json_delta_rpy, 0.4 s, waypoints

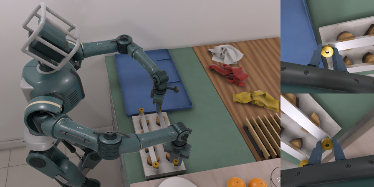R 594 -266 85, 0 0 -100, 92 -39 0, 27. L 533 73 84, 0 0 -100, -25 -97 0, 27. Base. Camera 422 -1062 1239, 1 73 -68, 100 -1 0

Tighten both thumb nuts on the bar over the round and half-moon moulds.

{"right": {"position": {"x": 0.5, "y": 0.3, "z": -0.1}, "rotation": {"roll": 0.7, "pitch": 0.0, "yaw": -52.6}, "grip": 0.14}, "left": {"rotation": {"roll": -0.4, "pitch": 0.3, "yaw": -53.1}, "grip": 0.14}, "base": {"forward": 0.0, "left": 0.2, "turn_left": 0.0}}
